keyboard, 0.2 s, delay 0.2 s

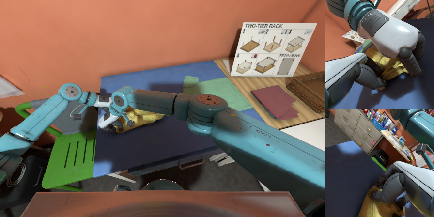R -230 519 239, 2 100 1, -97 2 -24, 12, tips 15 22 124, 21 47 124, 4 50 126. L -230 516 331, 11 99 4, -95 11 -28, 12, tips 15 -33 125, 22 -60 127, 5 -60 126. Base. Head 0 55. Camera 1315, 0 82 58, 100 0 0

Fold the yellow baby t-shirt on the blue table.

R> d1 r7 x12 thumb 2 14 -7 index -1 -9 -6 middle 1 -6 -3 L> d1 r6 x12 thumb 1 -6 -2 index 0 5 -2 middle 0 1 0
